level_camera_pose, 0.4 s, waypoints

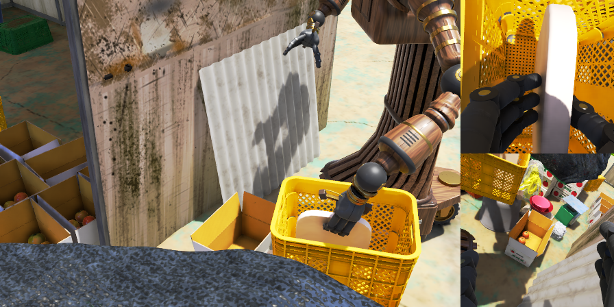R 294 798 1932, -33 41 -85, -90 -42 15, 126, tips 0 -75 145, 23 74 147, 0 74 147, -23 74 147. L 284 961 1055, -28 93 24, 24 -18 95, 22, tips 0 35 145, 23 -5 146, 0 -5 146, -23 -5 146. Camera 1539, -1 55 83, 100 2 0
R573699733467541415410458515126t500500500i500500500m500500500r500500500 L571740514472593524524482595022t500500500i500500500m500500500r500500500

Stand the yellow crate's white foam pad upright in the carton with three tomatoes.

L569734514476594523522482596004t500489498i500506497m500506497r500506497
